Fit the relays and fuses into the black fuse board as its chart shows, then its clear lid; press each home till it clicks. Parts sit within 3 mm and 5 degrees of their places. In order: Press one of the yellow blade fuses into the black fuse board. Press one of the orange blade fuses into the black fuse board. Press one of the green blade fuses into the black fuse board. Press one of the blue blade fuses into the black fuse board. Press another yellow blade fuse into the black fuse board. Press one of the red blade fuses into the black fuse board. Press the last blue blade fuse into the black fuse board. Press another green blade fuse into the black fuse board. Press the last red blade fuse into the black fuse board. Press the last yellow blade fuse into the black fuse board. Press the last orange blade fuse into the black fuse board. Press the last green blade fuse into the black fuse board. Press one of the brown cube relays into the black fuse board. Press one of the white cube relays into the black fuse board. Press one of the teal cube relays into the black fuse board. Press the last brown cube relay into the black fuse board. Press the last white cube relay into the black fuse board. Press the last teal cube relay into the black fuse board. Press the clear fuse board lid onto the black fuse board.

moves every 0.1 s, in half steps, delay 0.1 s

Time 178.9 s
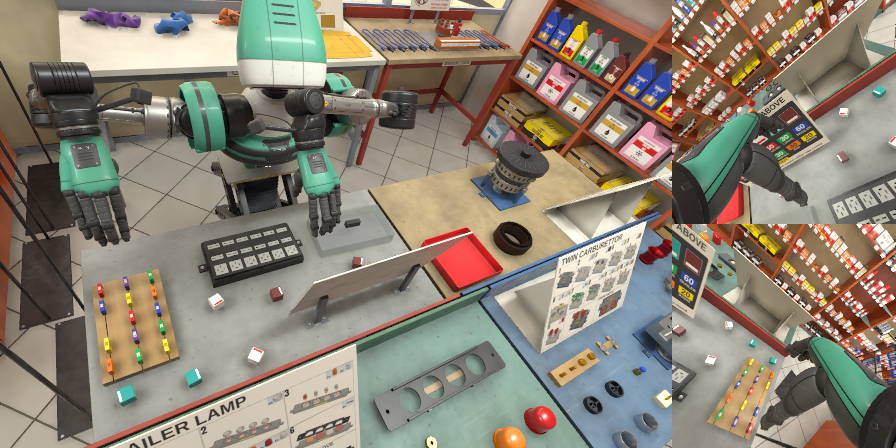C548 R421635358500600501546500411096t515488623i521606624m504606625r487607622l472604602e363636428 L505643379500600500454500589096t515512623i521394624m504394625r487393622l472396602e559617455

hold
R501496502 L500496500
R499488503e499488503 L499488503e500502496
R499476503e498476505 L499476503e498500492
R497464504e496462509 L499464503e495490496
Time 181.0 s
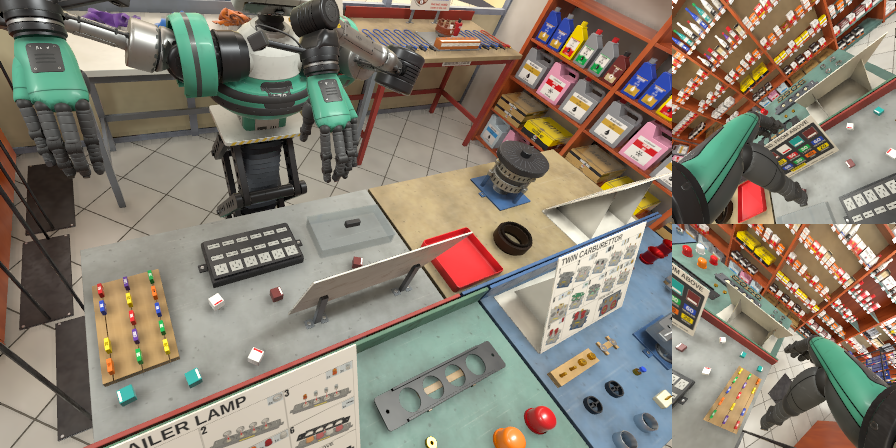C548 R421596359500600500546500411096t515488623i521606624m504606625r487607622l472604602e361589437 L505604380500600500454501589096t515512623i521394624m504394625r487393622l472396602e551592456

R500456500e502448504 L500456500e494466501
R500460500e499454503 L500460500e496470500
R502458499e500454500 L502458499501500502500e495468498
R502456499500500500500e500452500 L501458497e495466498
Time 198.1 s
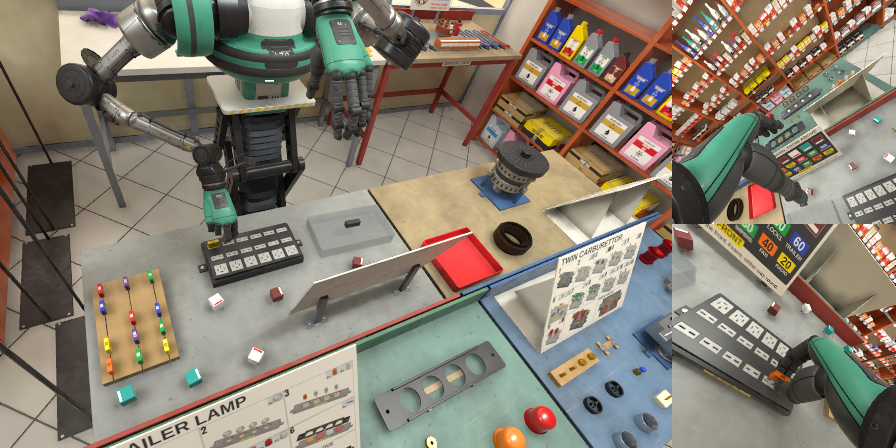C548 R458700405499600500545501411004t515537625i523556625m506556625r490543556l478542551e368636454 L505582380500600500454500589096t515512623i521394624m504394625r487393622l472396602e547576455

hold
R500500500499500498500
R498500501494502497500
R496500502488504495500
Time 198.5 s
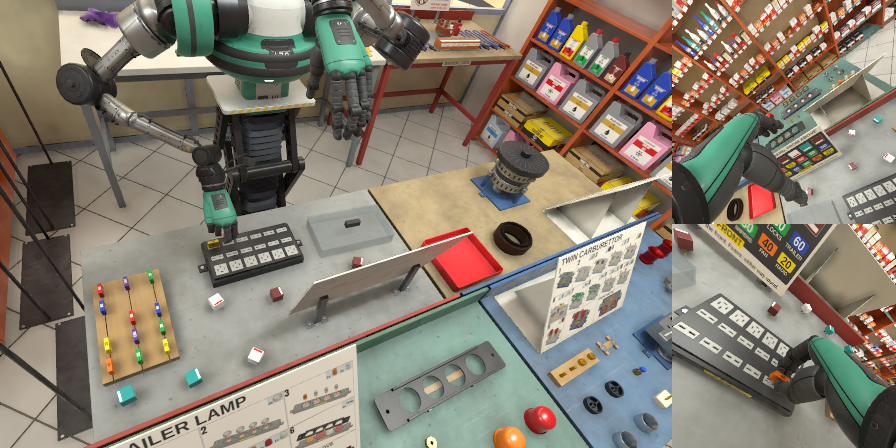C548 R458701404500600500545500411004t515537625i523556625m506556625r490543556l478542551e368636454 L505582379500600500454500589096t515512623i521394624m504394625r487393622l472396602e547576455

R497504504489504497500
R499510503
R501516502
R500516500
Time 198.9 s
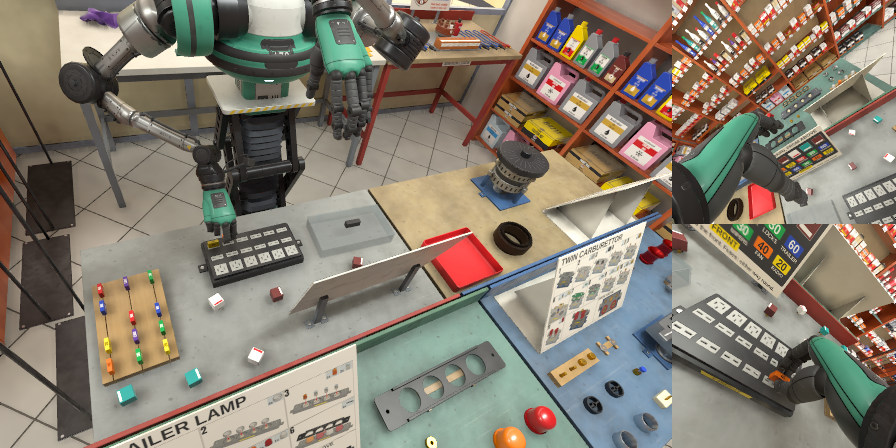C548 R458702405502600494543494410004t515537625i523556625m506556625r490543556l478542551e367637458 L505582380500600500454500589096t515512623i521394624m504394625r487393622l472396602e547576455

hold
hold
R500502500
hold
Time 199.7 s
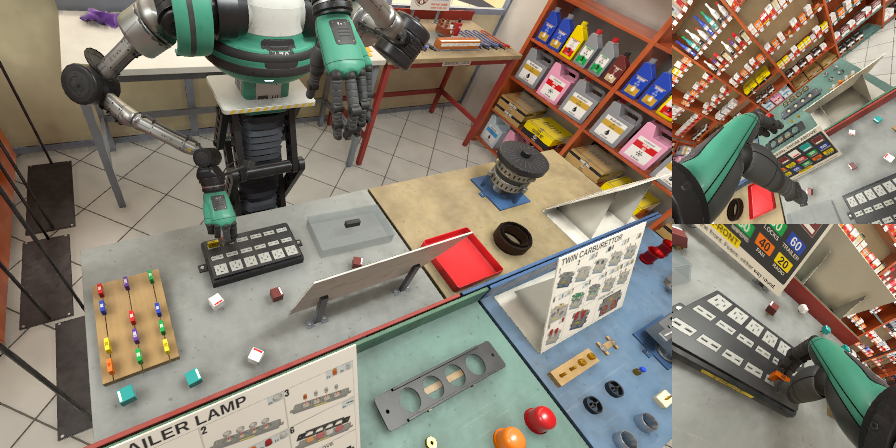C548 R458704405502600494543493410004t514537625i523556625m506556625r490543556l478542551e368638459 L505582380500600500454500589096t515512623i521394624m504394625r487393622l472396602e547576455

hold
hold
R500494500
R500486500
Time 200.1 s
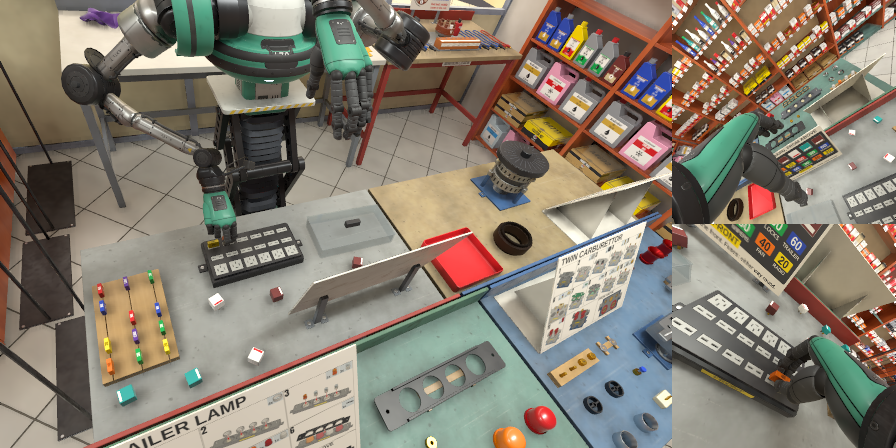C548 R458704405502600494543493410004t514537625i523556625m506556625r490543556l478542551e368638459 L505582380500600500454500589096t515512623i521394624m504394625r487393622l472396602e547576455

R500484500
R500486500
hold
hold
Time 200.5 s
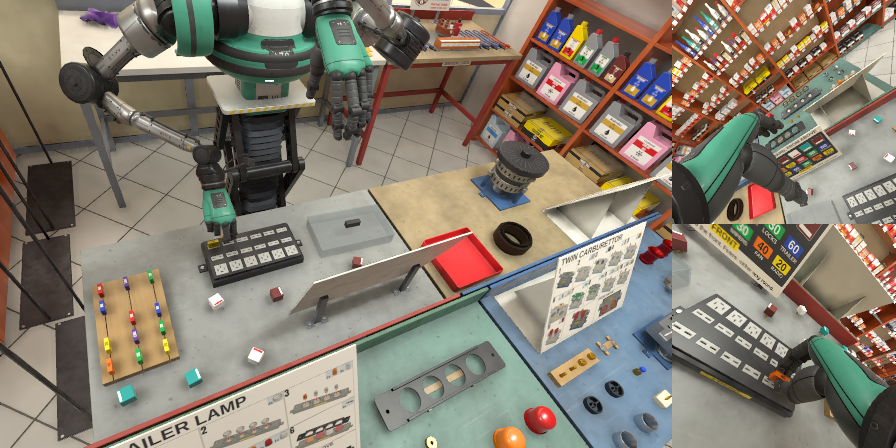C548 R458701405502600494543494410004t514537625i523556625m506556625r490543556l478542551e367637458 L505582379500600500454500589096t515512623i521394624m504394625r487393622l472396602e547576455

hold
R499500498503500501500
R501500497
R501508497
R502514499
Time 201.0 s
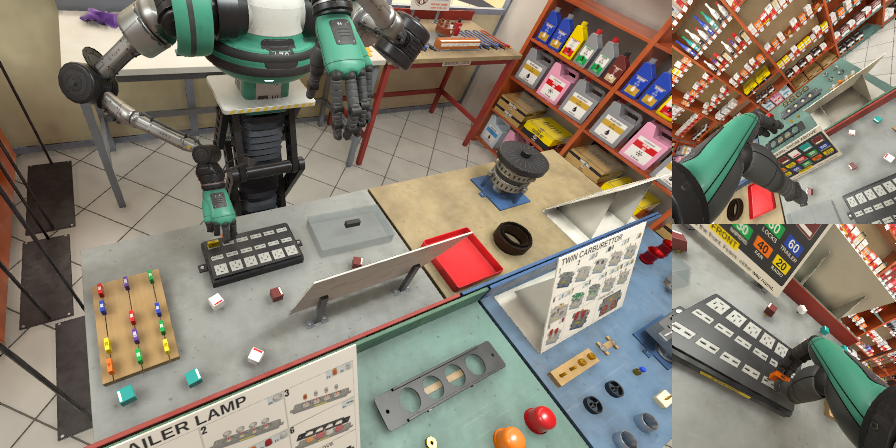C548 R458701404502600495543495410004t514537625i523556625m506556625r490543556l478542551e367637457 L505582379500600500454500589096t515512623i521394624m504394625r487393622l472396602e547576455

R501512502
hold
hold
hold
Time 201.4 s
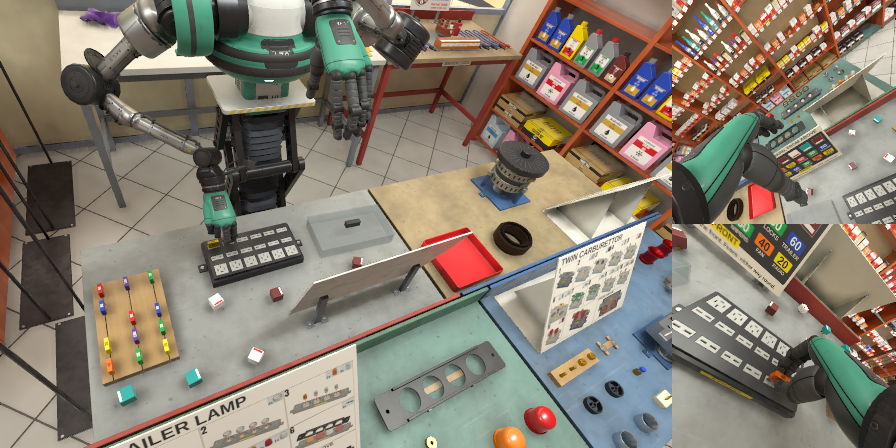C548 R458703404502600495543495410004t514537625i523556625m506556625r490543556l478542551e368638458 L505582380500600500454500589096t515512623i521394624m504394625r487393622l472396602e547576455

R500504500
R500508500
hold
hold
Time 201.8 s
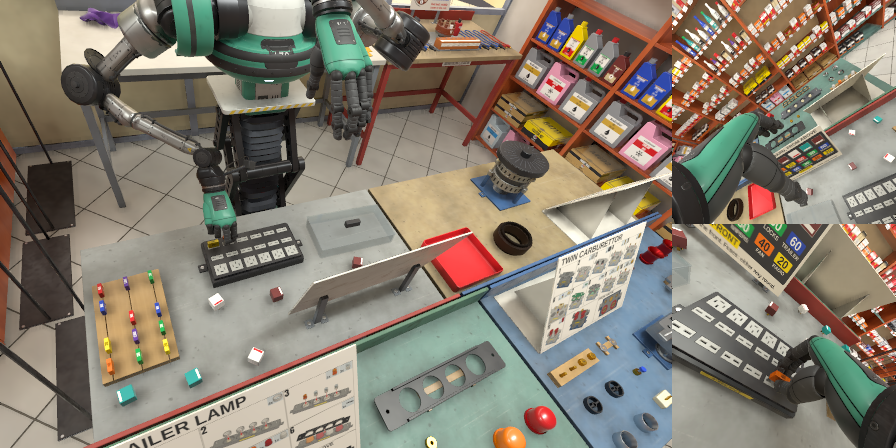C548 R458703404502600495543494410004t514537625i523556625m506556625r490543556l478542551e368638458 L505582380500600500454500589096t515512623i521394624m504394625r487393622l472396602e547576455

hold
hold
R498498501
R498488501
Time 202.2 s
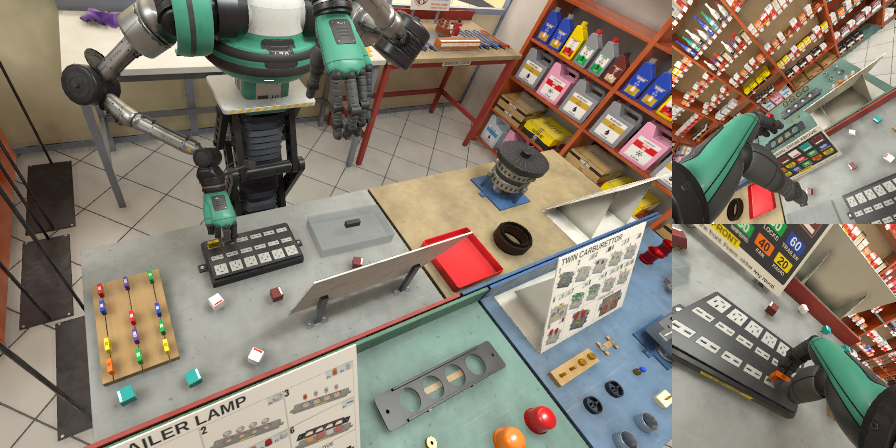C548 R458703404502600495543494410004t514537625i523556625m506556625r490543556l478542551e368638458 L505582380500600500454500589096t515512623i521394624m504394625r487393622l472396602e547576455

R500484500
R500486500
hold
hold
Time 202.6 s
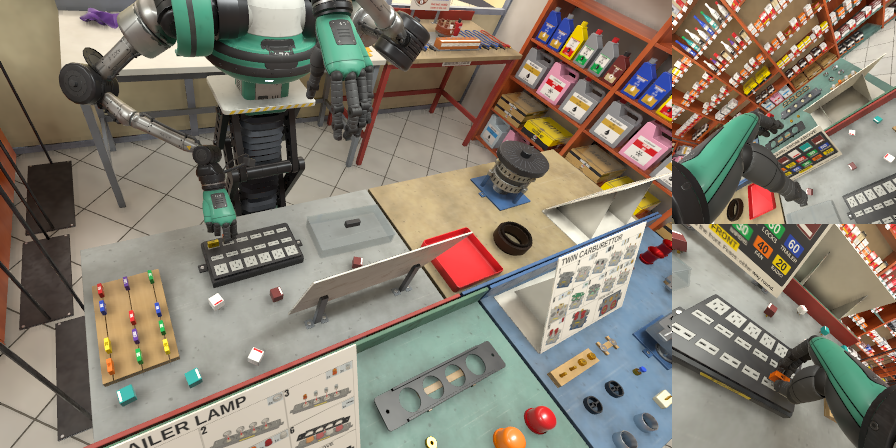C548 R458701404502600495543495410004t514537625i523556625m506556625r490543556l478542551e367637457 L505582379500600500454500589096t515512623i521394624m504394625r487393622l472396602e547576455

hold
R497502504
R497506506500502500500
R498512505
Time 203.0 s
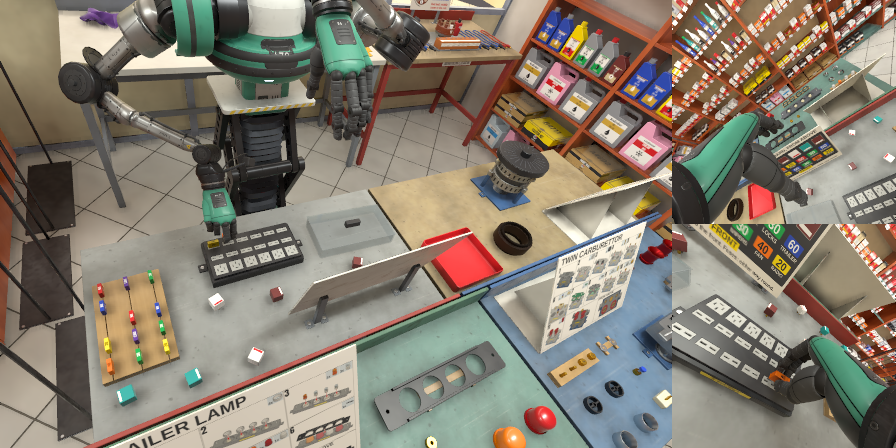C548 R458701405502600495543495410004t514537625i523556625m506556625r490543556l478542551e367637458 L505582379500600500454500589096t515512623i521394624m504394625r487393622l472396602e547576455

R500518504i498491496m500492497
hold
R500504500
R498504501500500500500
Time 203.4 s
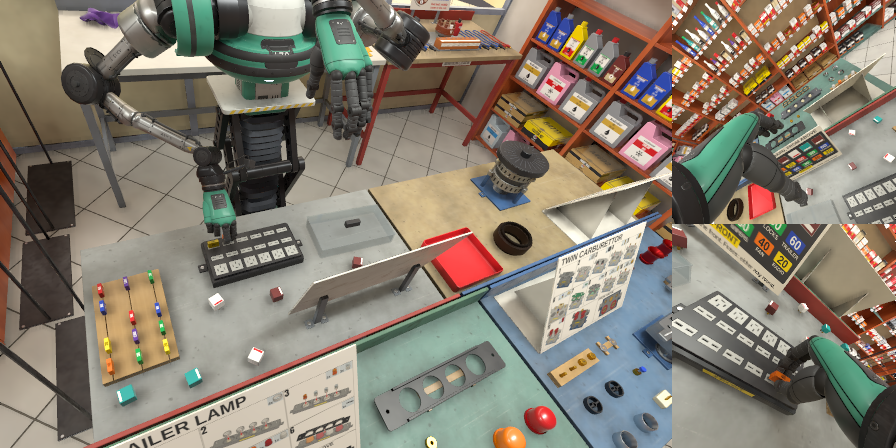C548 R458703405502600495542495409004t514537625i523556625m506556626r490543556l478542551e368638459 L505582380500600500454500589096t515512623i521394624m504394625r487393622l472396602e547576455

hold
hold
R500506500
R500508500
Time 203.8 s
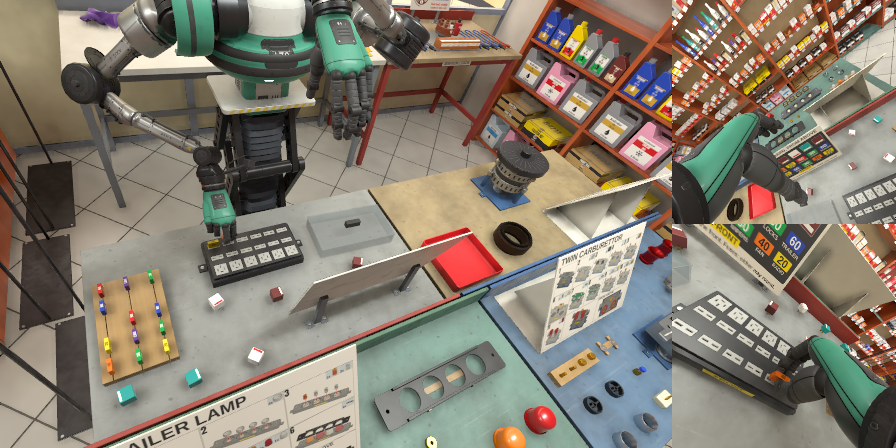C548 R458703405502600495542494409004t514537625i523556625m506556626r490543556l478542551e368638459 L505582380500600500454500589096t515512623i521394624m504394625r487393622l472396602e547576455

hold
R498508501
hold
hold
R498500501
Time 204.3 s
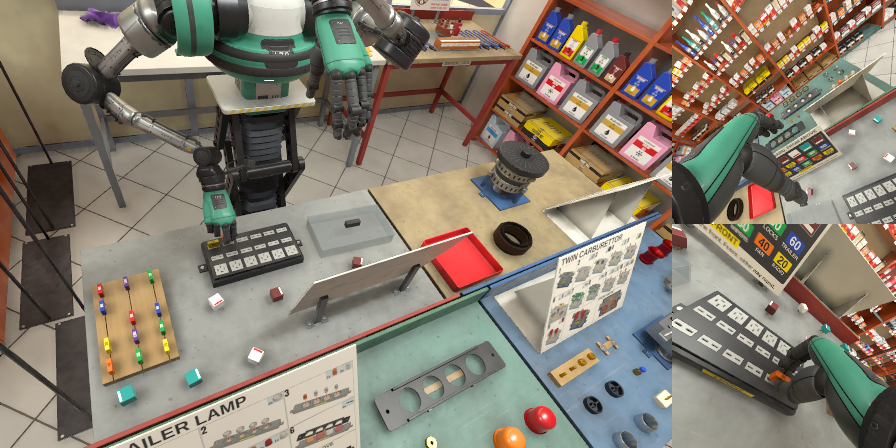C548 R458703405502600494542494409004t514537625i523556625m506556626r490543556l478542551e368638459 L505582380500600500454500589096t515512623i521394624m504394625r487393622l472396602e547576455

R498490501e495490491
R500486500
R500486500
hold
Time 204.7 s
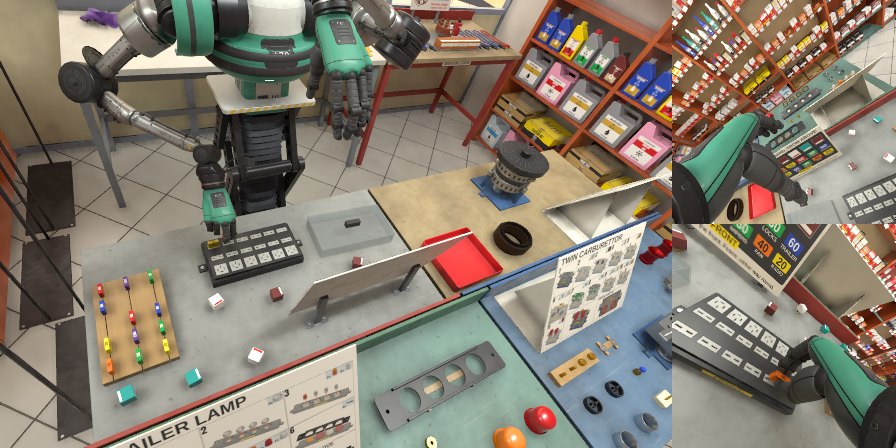C548 R458701405502600495542495409004t514537625i523556625m506556626r490543556l478542551e367636458 L505582379500600500454500589096t515512623i521394624m504394625r487393622l472396602e547576455

hold
hold
hold
R505500493498500501500
R508500489497500504500
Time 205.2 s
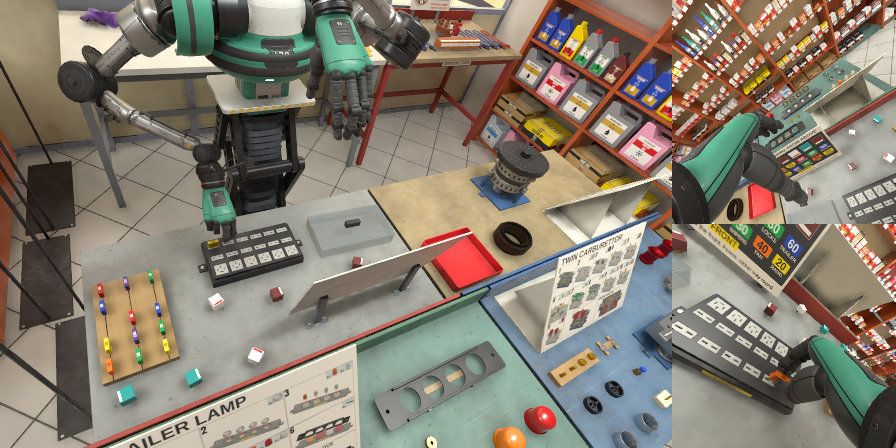C548 R458701405502600495542495409004t514537625i523556625m506556626r490543556l478542551e367636458 L505582380500600500454500589096t515512623i521394624m504394625r487393622l472396602e547576455

R506504490
R503508496
R500512500
R498514501i499492497
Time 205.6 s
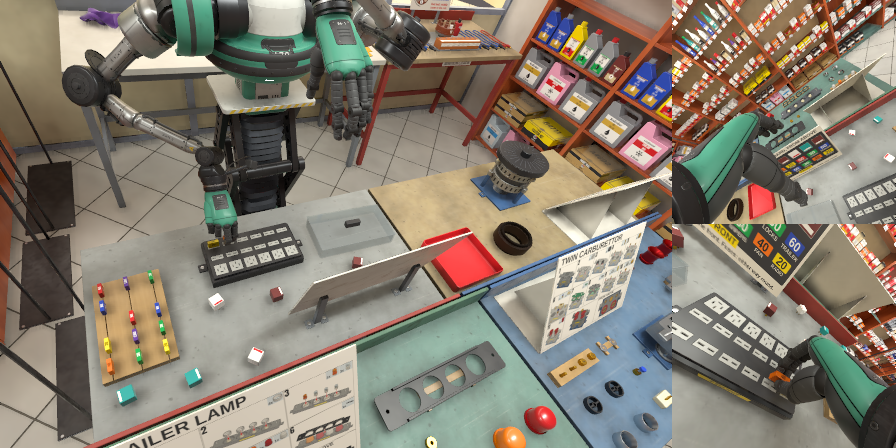C548 R459702404500600494542494409004t514537625i523556625m506556626r490543556l478542551e369638457 L505582379500600500454500589096t515512623i521394624m504394625r487393622l472396602e547576455

R498510501
hold
hold
hold
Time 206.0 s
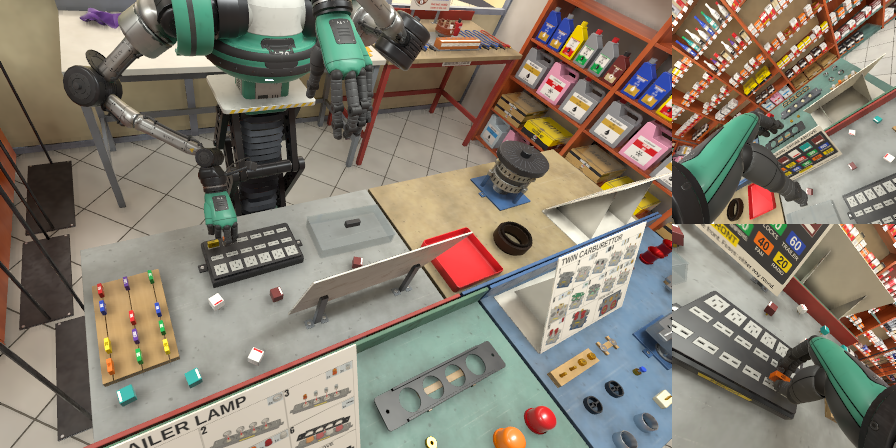C548 R459703404500600493542494409004t514537625i523556625m506556626r490543556l478542551e369638458 L505582380500600500454500589096t515512623i521394624m504394625r487393622l472396602e547576455

R501508502
R501510502
R499510503
hold
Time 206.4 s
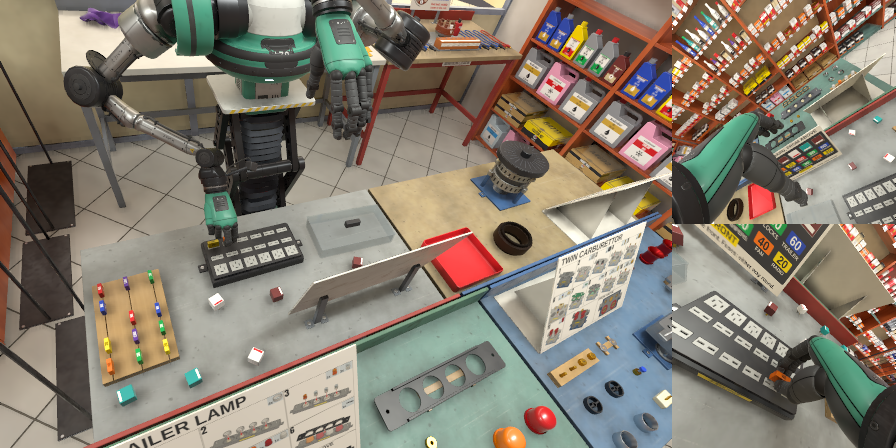C548 R459703403500600493542494409004t514537625i523556625m506556626r490543556l478542551e369639458 L505582380500600500454500589096t515512623i521394624m504394625r487393622l472396602e547576455

hold
hold
R498502501
R498492501
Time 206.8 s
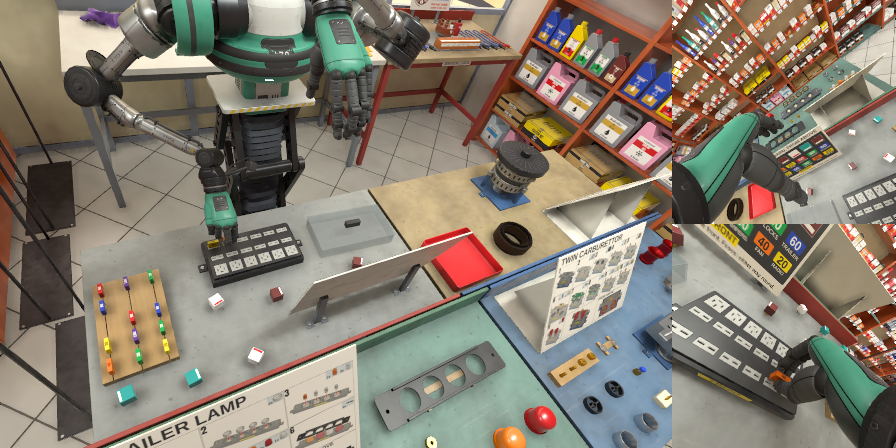C548 R459703403500600493542494409004t514537625i523556625m506556626r490543556l478542551e369639458 L505582380500600500454500589096t515512623i521394624m504394625r487393622l472396602e547576455

R500488500
R500488500m499491495
R500492500
hold
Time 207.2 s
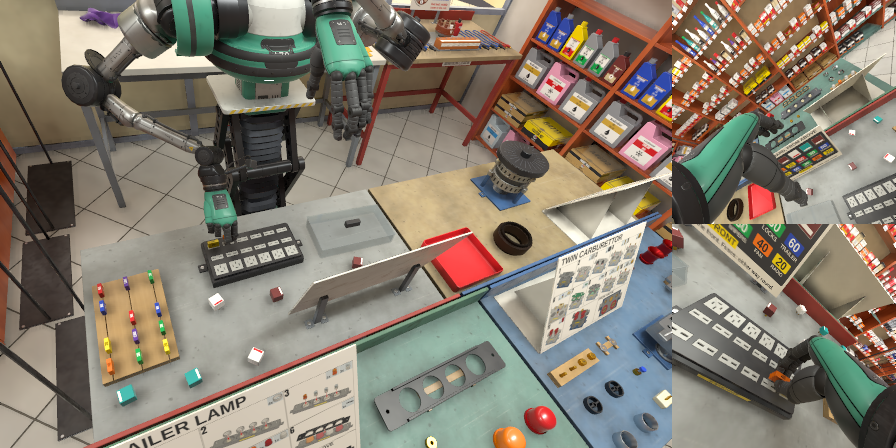C548 R458701404500600494542494409004t514537625i523556625m506556625r490543556l478542551e369638457 L505582379500600500454500589096t515512623i521394624m504394625r487393622l472396602e547576455

hold
R500500500
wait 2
R498498508
R493498513503502501500
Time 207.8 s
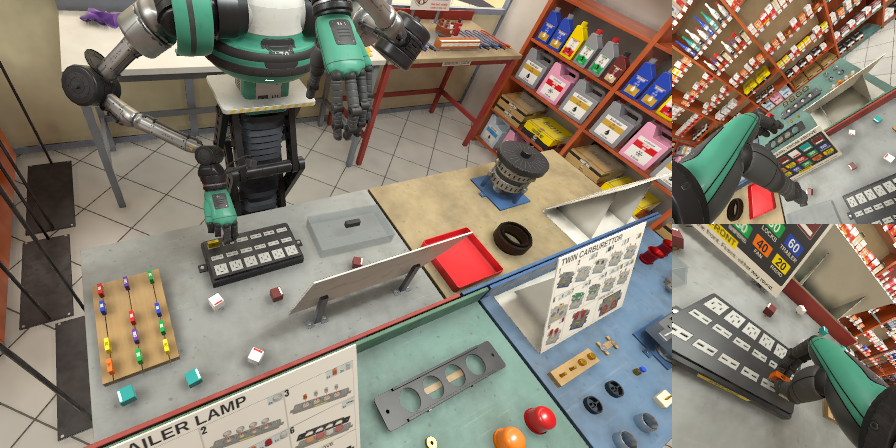C548 R459701404500600494542494409004t514537625i523556625m506556625r490543556l478542551e369638457 L505582379500600500454500589096t515512623i521394624m504394625r487393622l472396602e547576455

R492502511
R496508505
R500514500
R502516499
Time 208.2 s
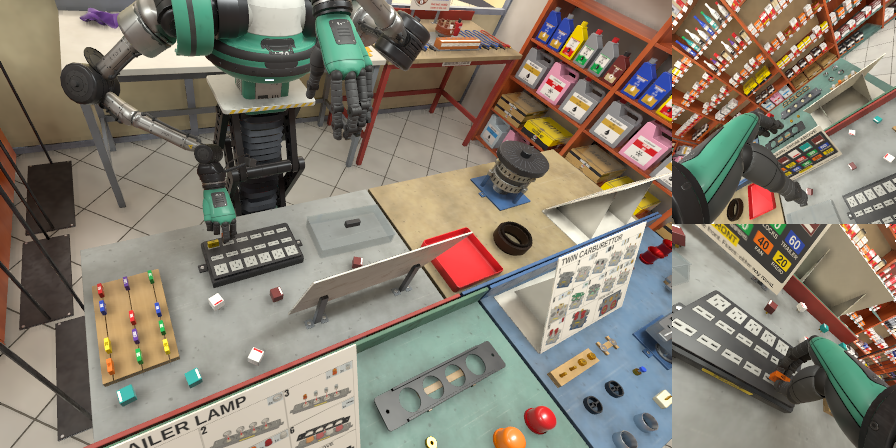C548 R457702406500600495541496409004t514537625i523556625m506556625r490543556l478542551e368637458 L505582380500600500454500589096t515512623i521394624m504394625r487393622l472396602e547576455

R501510502
R499506503
hold
hold
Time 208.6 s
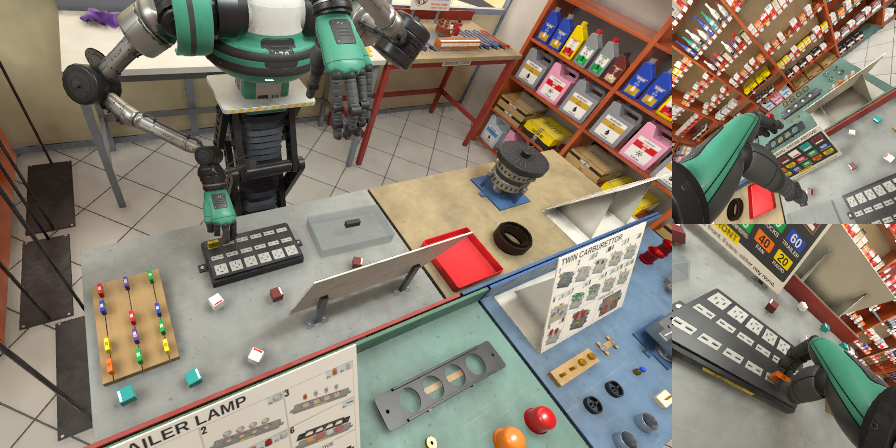C548 R458703405500600495541495409004t514537625i523556625m506556625r490543556l478542551e368638459 L505582380500600500454500589096t515512623i521394624m504394625r487393622l472396602e547576455

R500508500
R500510500
hold
R499510503
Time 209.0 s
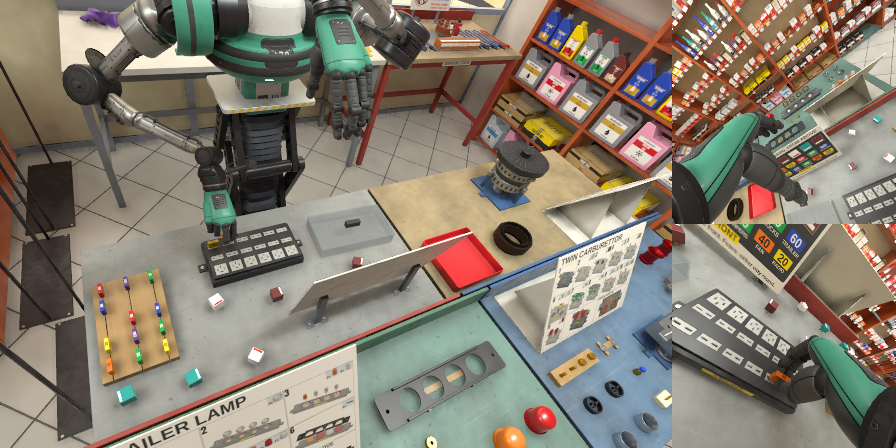C548 R458703405500600495541495409004t514537625i523556625m506556625r490543556l478542551e368638459 L505582380500600500454500589096t515512623i521394624m504394625r487393622l472396602e547576455

hold
hold
R498500501
R499492503
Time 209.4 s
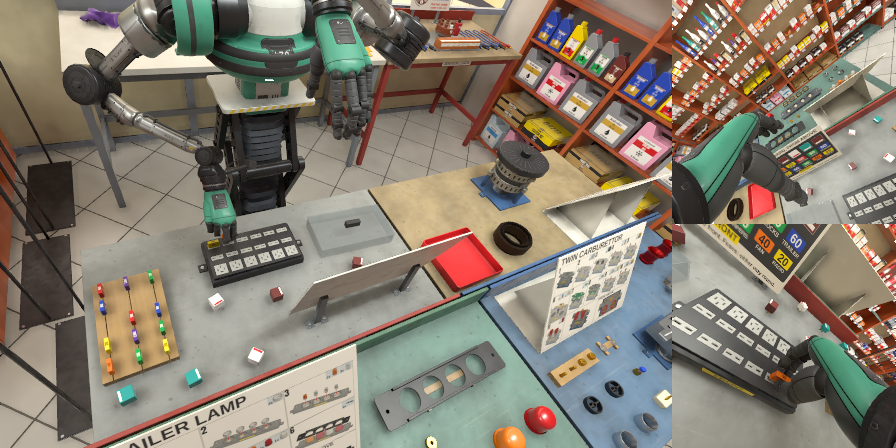C548 R458703405500600495541495409004t514537625i523556625m506556625r490543556l478542551e368638459 L505582380500600500454500589096t515512623i521394624m504394625r487393622l472396602e547576455

R500488500
R502488499
R500492500
hold
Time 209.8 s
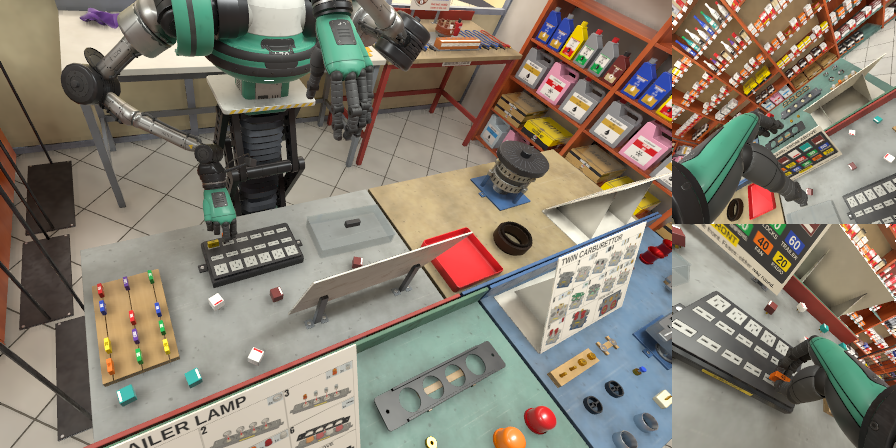C548 R458701405500600495541496409004t514537625i523556625m506556625r490543556l478542551e368637458 L505582379500600500454500589096t515512623i521394624m504394625r487393622l472396602e547576455

hold
hold
R500500496501498497500
R500498491504498495500
R498502492
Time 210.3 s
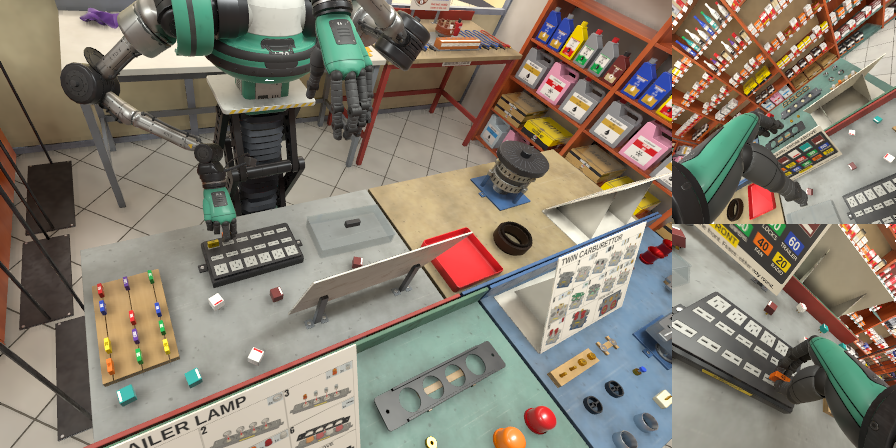C548 R458701405501600495542495409004t514537625i523556625m506556625r490543556l478542551e368637458 L505582379500600500454500589096t515512623i521394624m504394625r487393622l472396602e547576455

R501506497
R501512502
R501514502
hold
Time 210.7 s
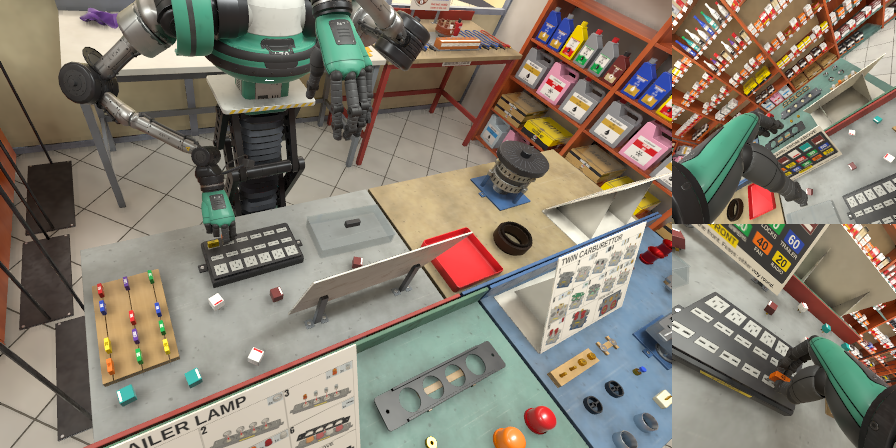C548 R458702404502600497542496409004t514537625i523556625m506556625r490543556l478542551e367637458 L505582379500600500454500589096t515512623i521394624m504394625r487393622l472396602e547576455

R500504500
hold
hold
R498504501
R497506499
